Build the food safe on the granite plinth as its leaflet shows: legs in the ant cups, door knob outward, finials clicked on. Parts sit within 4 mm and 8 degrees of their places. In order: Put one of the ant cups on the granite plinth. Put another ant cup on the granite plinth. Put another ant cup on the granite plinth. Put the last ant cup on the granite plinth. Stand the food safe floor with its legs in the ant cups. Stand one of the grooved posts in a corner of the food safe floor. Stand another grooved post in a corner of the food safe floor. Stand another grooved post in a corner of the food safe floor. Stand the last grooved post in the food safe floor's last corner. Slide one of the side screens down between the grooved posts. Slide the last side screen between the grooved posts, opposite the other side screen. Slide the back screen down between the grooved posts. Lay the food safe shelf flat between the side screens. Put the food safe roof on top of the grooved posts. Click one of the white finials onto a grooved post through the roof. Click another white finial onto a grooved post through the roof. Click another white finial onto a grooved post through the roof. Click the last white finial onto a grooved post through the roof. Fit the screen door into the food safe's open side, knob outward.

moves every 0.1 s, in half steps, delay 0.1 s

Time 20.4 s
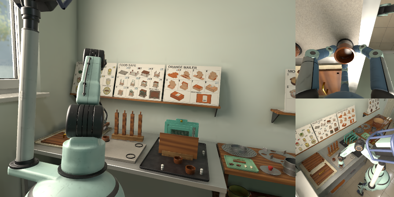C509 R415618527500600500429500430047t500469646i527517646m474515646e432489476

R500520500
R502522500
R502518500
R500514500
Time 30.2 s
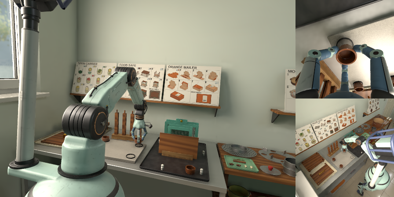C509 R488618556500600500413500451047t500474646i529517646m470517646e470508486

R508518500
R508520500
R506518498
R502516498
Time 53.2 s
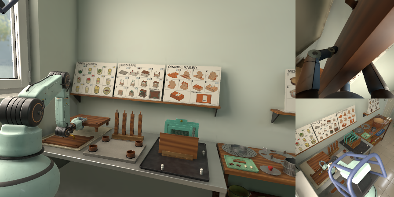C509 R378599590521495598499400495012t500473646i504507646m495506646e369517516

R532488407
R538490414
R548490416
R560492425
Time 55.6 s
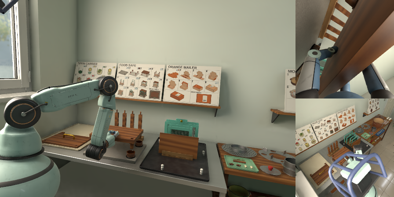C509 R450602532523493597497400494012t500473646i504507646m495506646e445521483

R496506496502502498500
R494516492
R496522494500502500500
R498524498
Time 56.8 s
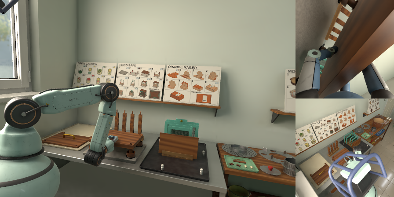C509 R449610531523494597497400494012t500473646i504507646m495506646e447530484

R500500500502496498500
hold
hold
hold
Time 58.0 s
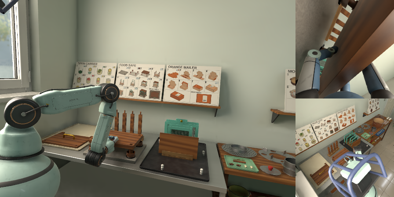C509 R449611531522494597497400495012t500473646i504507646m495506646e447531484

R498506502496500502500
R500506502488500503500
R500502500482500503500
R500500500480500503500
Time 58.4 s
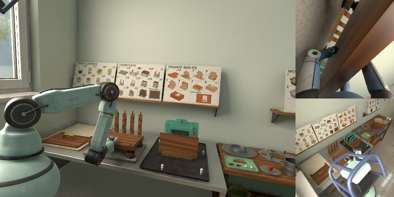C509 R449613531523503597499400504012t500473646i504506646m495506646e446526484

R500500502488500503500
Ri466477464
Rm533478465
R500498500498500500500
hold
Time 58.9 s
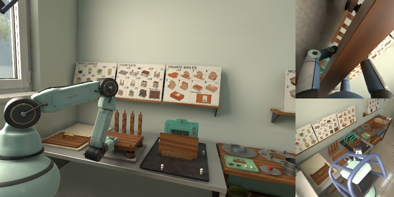C509 R449613531523508597500400508012t500472647i504506646m495506646e445523484

R500498500502500500500
hold
hold
hold
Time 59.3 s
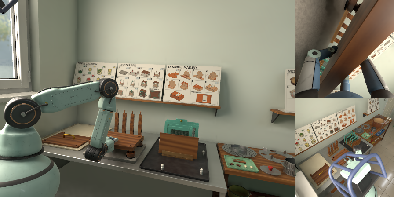C509 R449613531523507597500400507012t500472647i504506646m495506646e446524484

R500498500502500500500
hold
Ri467477464
Ri468477464m532478465
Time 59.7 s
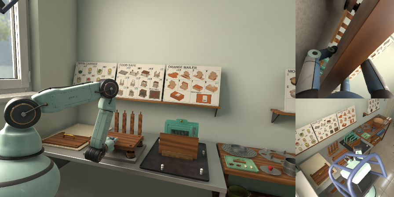C509 R449613531522506597500400506012t500472647i504506646m495506646e446524484

Rt500533482i470478466m530479467
R500500500496500500500t500517493i485488486m515489487
R500502500492500502500t500501500i503500500m497500500
Rt500498500i506502501m494502501
Rt500496500i508502501m492502501
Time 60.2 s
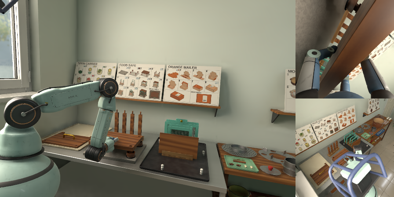C509 R449613531522509597500400509016t500470647i506507646m493506645e445522483

R500500500498500500500t500489499i520508500m480508500
Ri525510500m477510500
Rt500496500i519508500m482508500
Rt500505500i508503500m493503500
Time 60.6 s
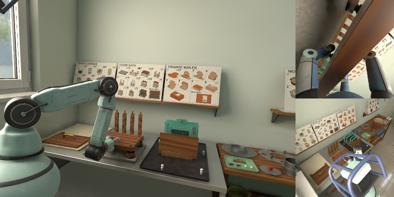C509 R449613531522510597500401510049t500460646i525514646m474514646e445522483

Rt500509500i499500500m500500501
Rt500508500m503499501
hold
hold
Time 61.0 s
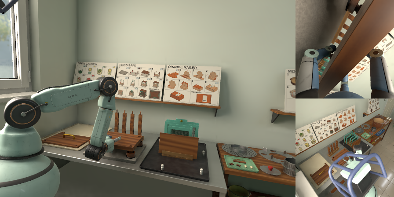C509 R449613531522510597500401510048t500469647i528515646m472515647e445522483

Rm501500500
Ri499500501
Rm501500500
Ri498500500
Rt500501500
Rm501500500
hold
Ri501500500m500501500
R496500492492500504500t500498499i503501500m498501500
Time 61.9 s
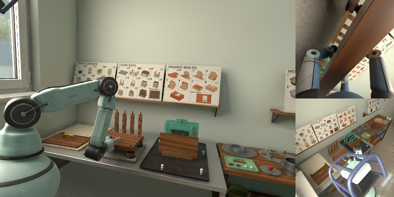C509 R449613531522510597500401510045t500469647i526515647m474515647e445522483

R493500478480500509500
R490496457469500511500
R487494441461500510500t500499500
R483490431457500510500
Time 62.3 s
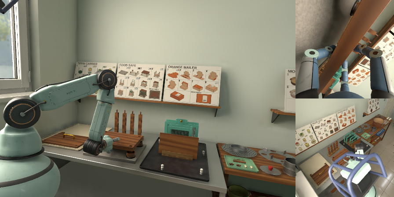C509 R447613522521532592507405531049t500468646i529516647m472516647e444508477

R483482425453498512500
R487460443455498512500
R493430474461500510500
R496428496470500507500
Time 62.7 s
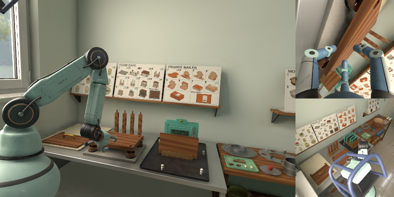C509 R444605510518560578514420559050t500467646i529516647m472516647e429481465

R500444502478500503500
R502468502488500503500
R502486502
hold
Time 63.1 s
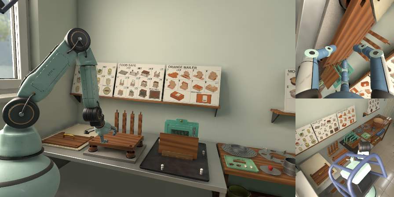C509 R444597510516569571516427567050t500467646i529516647m472516647e416470460

hold
hold
B501498500
B503493500
B505487500
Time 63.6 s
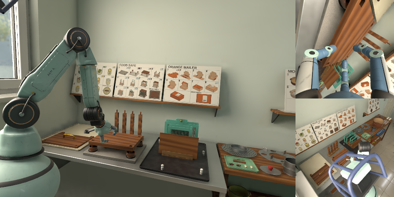C509 R445597510516568571516427567050t500467646i529516647m472516647e418470460

B507481500
B509475500
B511471500
B513468500
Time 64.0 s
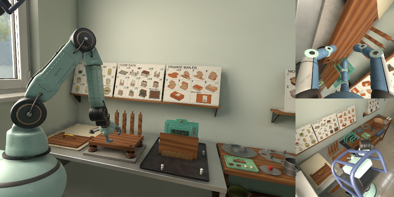C509 R455597511516568571516427567050t500467646i529516647m472516647e428470461

B513466500
B513466500
B513467500
B512469500
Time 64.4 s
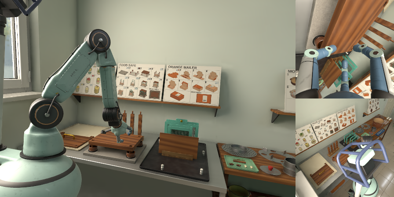C509 R471597513516568571516427567050t500467646i529516647m472516647e445470463

B510473500
B509477500
B507482500
B504489500
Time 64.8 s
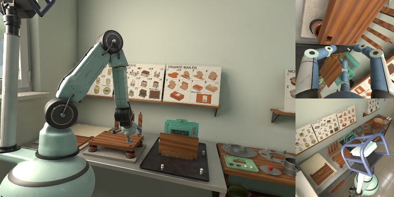C509 R483597514516569571516427567050t500467646i529516647m472516647e456470464

B502495500
hold
hold
hold
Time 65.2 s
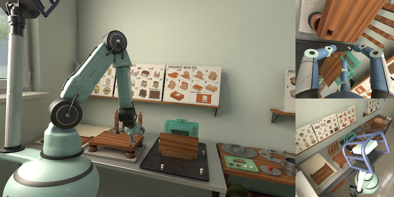C509 R485597514516569571516427567050t500467646i529516647m472516647e457470464

R502500500
hold
hold
R491500526484490489500t500502500i498499500m501499500
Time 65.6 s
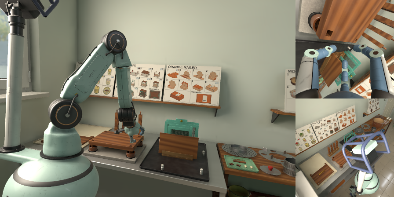C509 R485597514516569571516427567050t500467646i529516647m472516647e457470464

R481498555469480479500t500504499i494497498m507496498
R474488585457476472500t500500501i499500500m502499499
R473478603451474468500t500506498i491495497m510495496
R477466611451478470500t500499501i502501501m498502501
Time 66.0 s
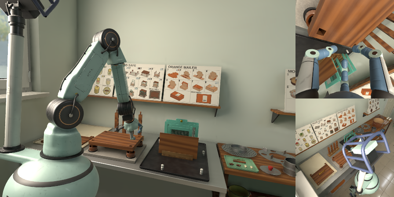C509 R481596528520581555494445583043t500469646i526515646m476514646e442466470

R479456615451484474500i502501501m497502501
R473452611453492482500
R465448609454498490500
R453452598460500500500
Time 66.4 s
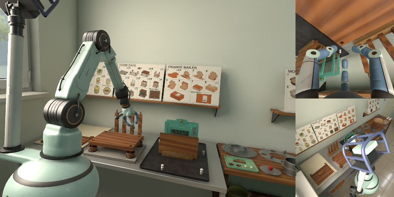C509 R475586552530592526478480595045t500469647i526515647m474515646e433469481

R440454593466500508500
R430458591471498515500
R424460589475496519500
R426464587481492521500
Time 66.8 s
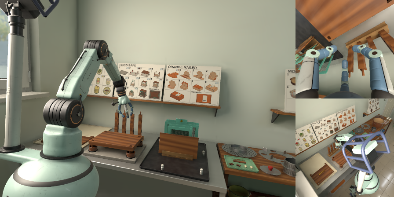C509 R460576572523597502477503597046t500469647i527516647m474516646e429480496

R428468587487490523500
R434470591495488522500
R444476594503488518500
R456496578507490514500
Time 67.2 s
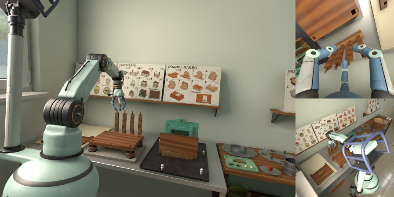C509 R444568592507600495468507594046t500469647i527516647m474516646e427499511

R471518559508492510500
R486530533506496506500
R497532514
R502520504
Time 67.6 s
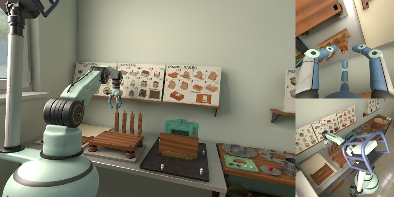C509 R437572603500600499463501593046t500469647i527516647m474516646e427509517

hold
hold
hold
R502518502
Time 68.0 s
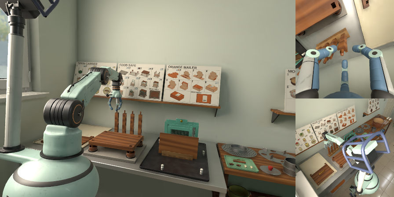C509 R437574603500600500463500593046t500469647i527516647m474516646e427510517

R502536502
R502542504500502502500
R500540502
R500540502
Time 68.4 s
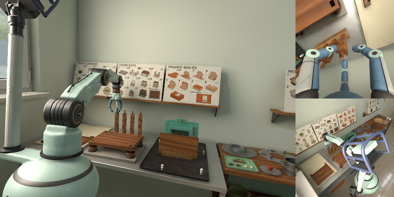C509 R438581604499600500464500593046t500469647i527516647m474516646e427512518

R500538500
R500534500
R500526500t500506500i496497500m504498500
R500514500
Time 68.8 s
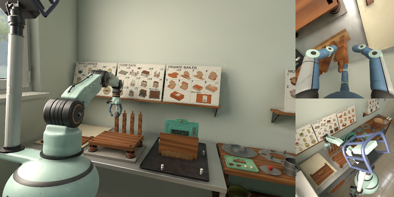C509 R438589604499600500464500593046t500469647i527516647m474516646e427514519

Rt500506500i496497500m504498500
Rt500506500i495498500m504498500
Rt500506500i495498500m504498500
Rt500506500i495498500m504497500
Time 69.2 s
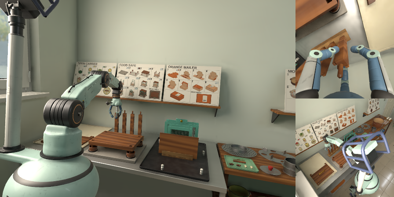C509 R438590604499600500464500593033t500477647i522512647m478513646e427514519

Ri495497500m504497500
Rt500500499i496497500m499500500
R498502500i495497500
Ri495497500
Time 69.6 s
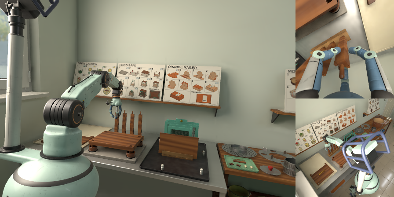C509 R438590604499600500464500593027t500479647i516509647m479513647e427514519

R500500500i495497500
Ri495497500
Ri495497500m500499500
Ri495497500
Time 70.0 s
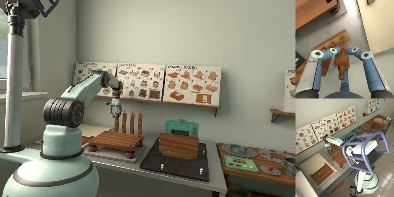C509 R437590604499600500464500593023t500479646i511506647m478513647e427514519

Ri495497500
Ri495497499
Rt500505498i494496495m507496497
Rt500508497i491495493m511494495
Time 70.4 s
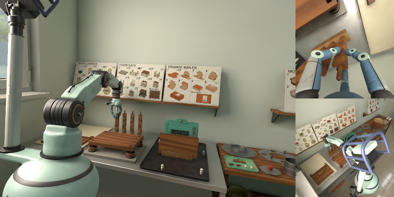C509 R437590604499600500464500593020t500479646i506503647m478513647e427514519

Rt500508497i491495494m512493495
Rt500509496i491495494m513492494
Rt500511495i489494492m514491493
hold
Ri489494492m515490492
R500498500t500511495
R500486500
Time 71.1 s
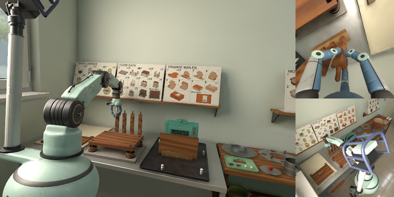C509 R437590604499600500464500593015t500481646i504502644m480512646e427514519

R500472500
R500466500
R498464498t500512494i488494492m516489492
R495462486t500514493i486493490m518487490
